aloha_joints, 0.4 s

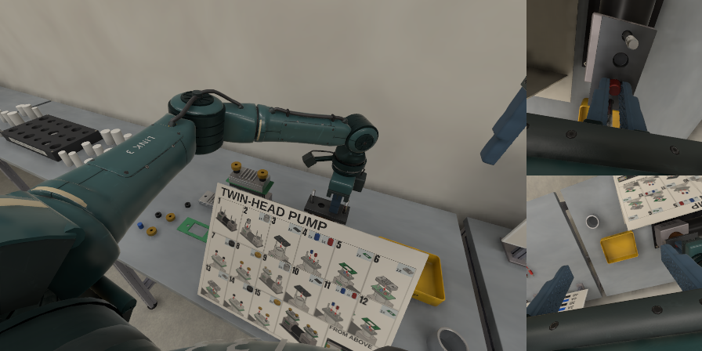R joints 135 35 -104 99 -52 98 -118, 394 -137 477, 0 0 -100, 0 100 0, 110. L joints 88 17 -99 71 91 -80 -32, 539 68 177, 0 0 -100, 100 6 0, 14. Torso joints 452. Base. Head 29 40. Camera 104 41 610, 67 37 -64, 48 -88 0
[1.539, 0.288, -1.730, 1.247, 1.594, -1.404, -0.556, 0.12, 2.360, 0.607, -1.812, 1.722, -0.908, 1.707, -2.060, 1.00, 0.452, 0.000, 0.000, 0.000, 0.498, 0.700]

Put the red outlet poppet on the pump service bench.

[1.578, 0.292, -1.735, 1.258, 1.627, -1.421, -0.554, 0.00, 2.360, 0.607, -1.811, 1.722, -0.907, 1.707, -2.060, 1.00, 0.452, 0.000, 0.000, 0.000, 0.498, 0.700]
